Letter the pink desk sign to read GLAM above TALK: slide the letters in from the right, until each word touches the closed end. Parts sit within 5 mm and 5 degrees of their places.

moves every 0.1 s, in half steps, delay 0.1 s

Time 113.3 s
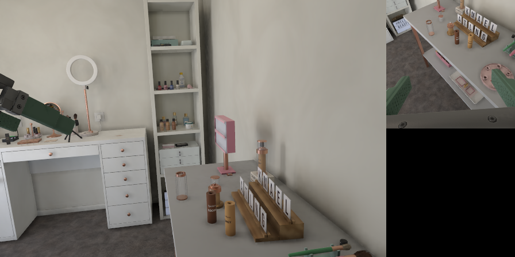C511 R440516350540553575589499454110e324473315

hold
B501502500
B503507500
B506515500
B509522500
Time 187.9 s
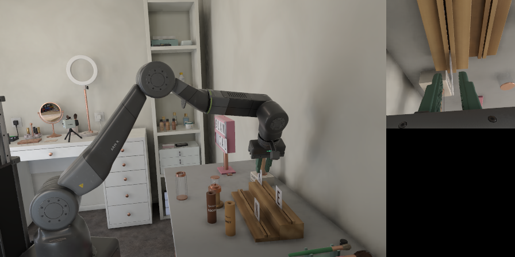C511 R554589490497589545400500493022e469502453

R496508505
hold
R499496498500500500500
R499498498500500500478
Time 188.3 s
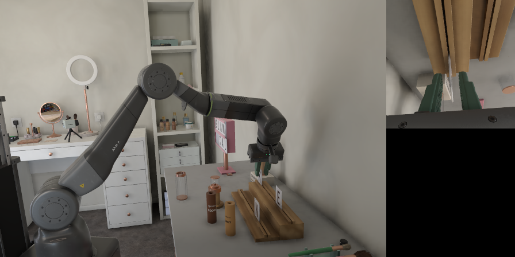C511 R554591491497589545400500493022e469503454

hold
hold
hold
hold
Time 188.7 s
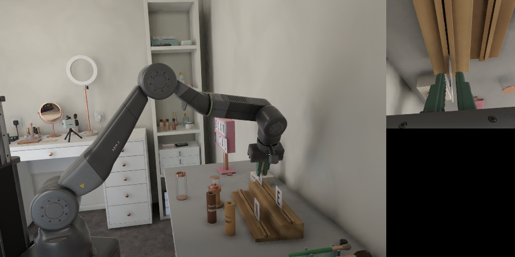C511 R554591491497589545400500493001e469503454

hold
R499496498
R497482499
R497466499
R492442507
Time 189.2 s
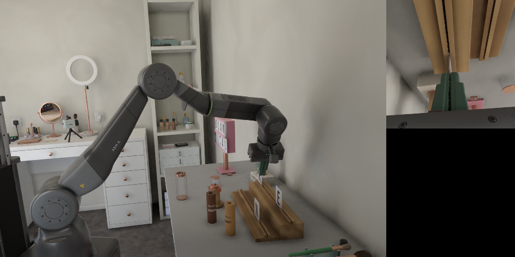C511 R554589491497589545400500494001e468502454

R487428517
R475426536
R462440554500498500500
R452462572500496500500
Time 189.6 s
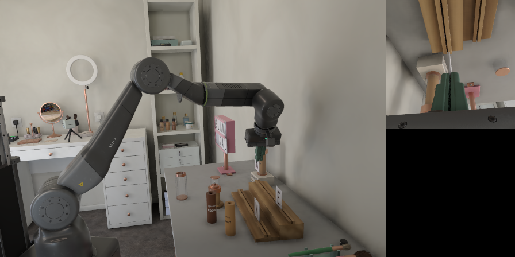C511 R550575497497589545400501493001e462497455

R447484580501494502500
R446496582501494502500
R447500580500494500500
R449500576500494500500
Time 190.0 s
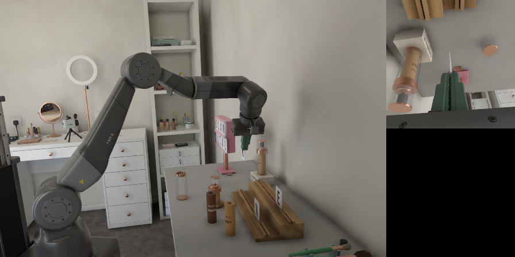C511 R539572514495589545401500489001e455494462

R456500567502496499500
R469502550
R480500533
R490500515500498500500
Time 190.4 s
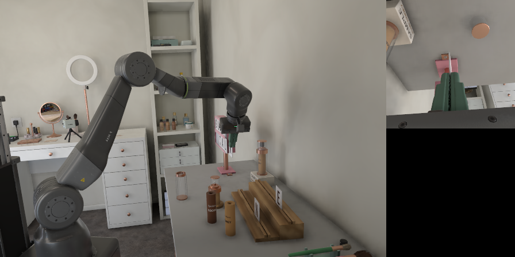C511 R532572527494589545401500487001e452494466

hold
hold
hold
R497498506
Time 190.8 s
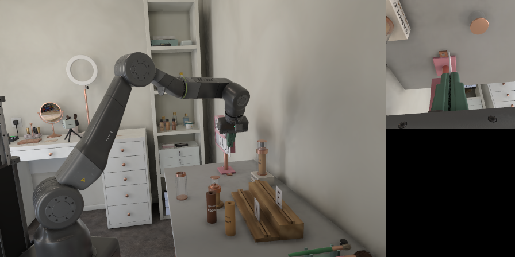C511 R531573528494589545401500486001e452494467

R495498515
R495498524
R495498526
R494498529
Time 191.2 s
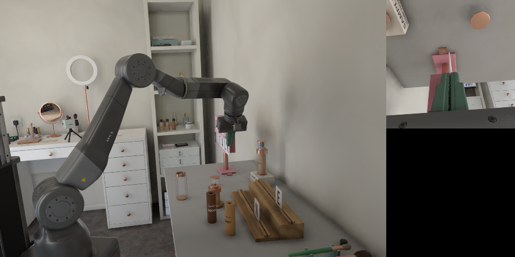C511 R530573533494589545401500486001e452495469

R492498530
R494498529
R495498526
R494498522
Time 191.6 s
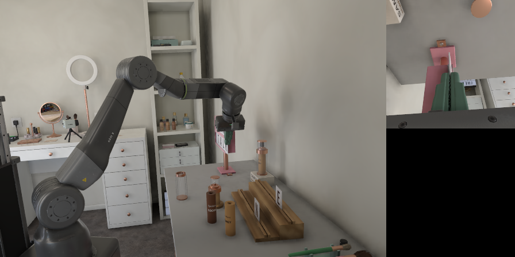C511 R530573540494589545401500486001e452497472

R496496516
hold
R498498501
hold
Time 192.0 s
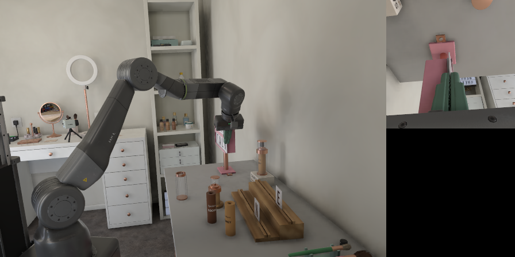C511 R529573542494589545401500486001e452497473

hold
R498498497500500500513
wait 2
R497498499
R499498494
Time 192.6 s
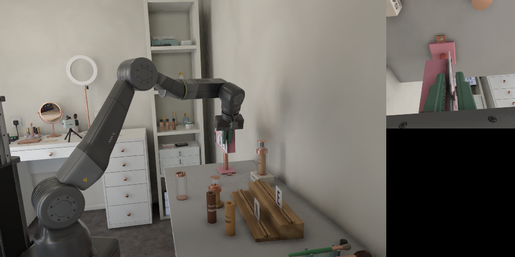C511 R529573542494589545401500486014e452497473

R500498484
R498498473
R493498469
R487498478
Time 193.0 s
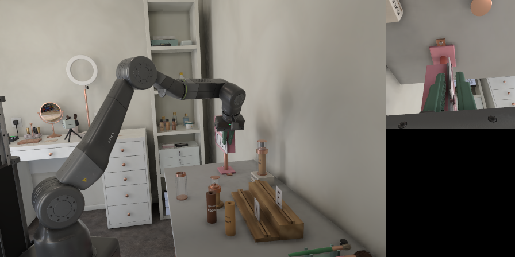C511 R529573537494589545401500486014e452496471

R479500492497500499500
R480500505
R486500515
R492498521
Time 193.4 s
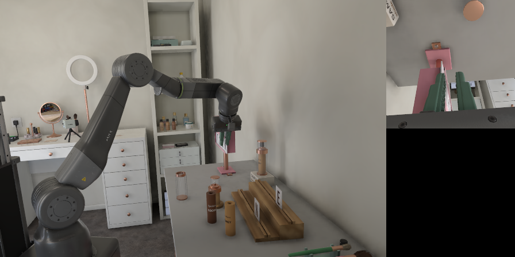C511 R526573538494590544401500486014e449494471

R493498520497500499500
R494498517
R495498515
R496498509
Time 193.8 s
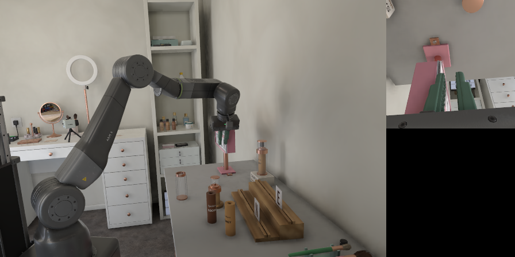C511 R525573542494590542401500486014e449495473

hold
hold
R496492486
R492484470
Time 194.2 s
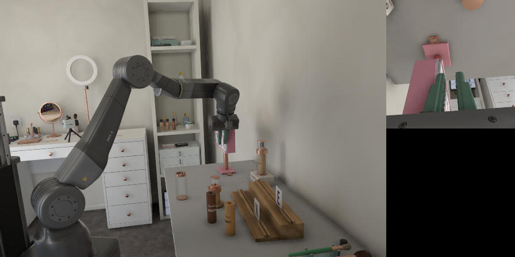C511 R525573542494590542401500486014e449495473

R483468452
R475450445500500500540
R469432451500500500540
R465420460500500500540
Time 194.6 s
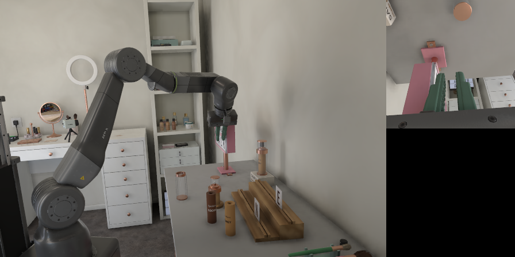C511 R520563532494590543401500486014e442488465

R462416467500500500540
R463414468500500500540
R465420472500500500540
R469428474500500500540
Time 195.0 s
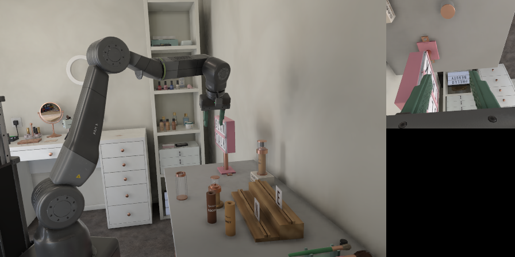C511 R513545525495590543401501487068e433482458

R477448481498500501540
R486466488498500501521
R493482495
hold
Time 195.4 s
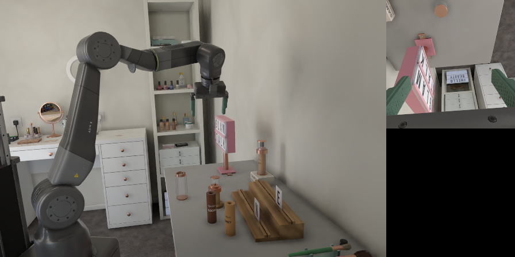C511 R510537522495591542401500487110e429480456

hold
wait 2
R498500497
hold
hold
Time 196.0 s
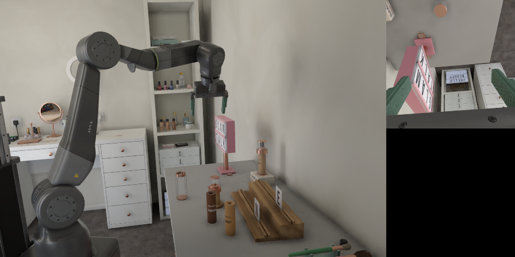C511 R510538522494591542401500487110e429480456

hold
hold
hold
hold
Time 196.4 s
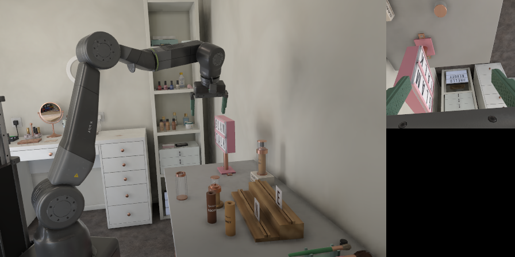C511 R510538522494591542401500487110e429480456

hold
hold
hold
hold
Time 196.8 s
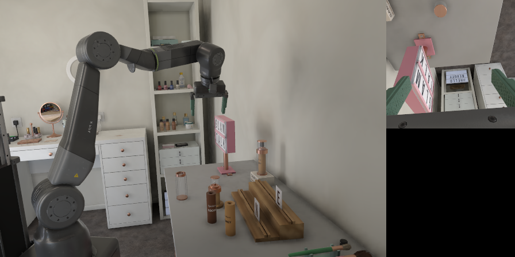C511 R510538522494591542401500487110e429480456

done
